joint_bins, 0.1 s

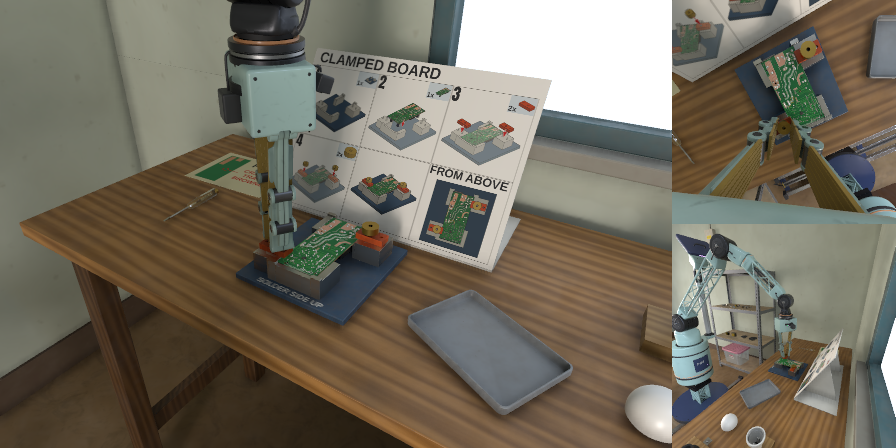R joints -11 39 93 0 47 46, 838 162 80, 0 0 -100, -57 -82 0, 25. Torso joints 22. Camera 388 -218 440, 73 45 -51, 54 -84 1

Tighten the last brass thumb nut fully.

128 128 128 128 128 158 19 128
